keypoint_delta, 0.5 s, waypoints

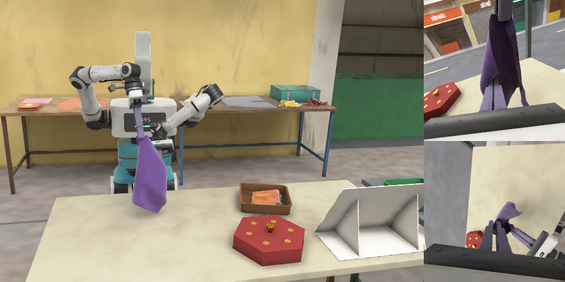R -260 435 1423, 20 91 -36, -24 40 88, 8. L -204 588 1457, 8 34 -94, -99 11 -5, 2. Base. Camera 1606, 1 30 95, 100 -4 0

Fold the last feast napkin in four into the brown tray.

R475516509505509522507502515 L550456513462543525452541515
